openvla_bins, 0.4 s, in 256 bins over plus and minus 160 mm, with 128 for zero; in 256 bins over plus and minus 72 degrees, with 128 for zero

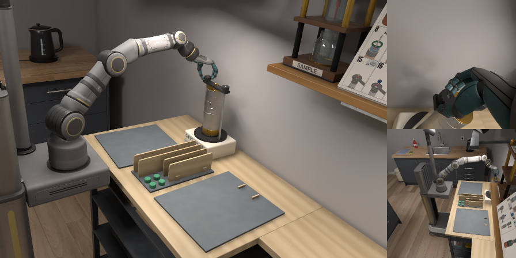R 63 -229 1599, 13 80 58, 99 -11 -8, 30, tips 12 16 105, 21 58 105, 5 59 106. Base. Camera 1663, 8 -89 -44

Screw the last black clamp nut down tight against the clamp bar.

127 129 129 117 64 81 118 128 127 128 128 130 128 128 131 128 128 128 128
